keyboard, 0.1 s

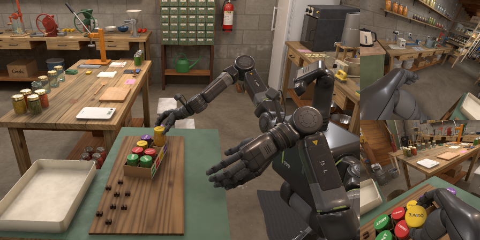R -93 673 1296, -56 76 -34, -51 0 86, 48, tips 15 14 125, 24 77 126, 6 77 125, -10 42 56, -22 42 51. L 100 425 638, -73 59 34, 46 5 89, 96, tips 15 12 123, 21 -106 124, 4 -106 125, -13 -107 122, -28 -104 102. Base. Camera 871, 0 43 90, 100 0 0

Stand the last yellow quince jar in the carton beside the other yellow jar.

R> a8 f3 w6 e2 x15
